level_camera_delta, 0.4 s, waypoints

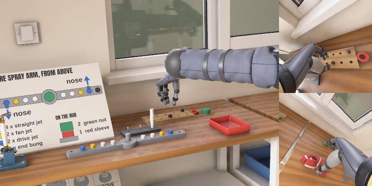R 660 263 1505, 0 100 0, -18 0 98, 96, tips 15 -12 123, 21 106 124, 4 106 125, -13 107 122, -28 104 102. L 102 431 1548, 0 100 0, 71 0 -70, 22, tips 15 -28 125, 23 -65 126, 6 -65 126, -9 -40 66, -21 -39 59. Base. Camera 1314, -1 24 97, 100 6 0

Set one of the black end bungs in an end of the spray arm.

R500500500 L498516502501501500499t500500500i500499500m500500500r500500500l500500500 B500500500
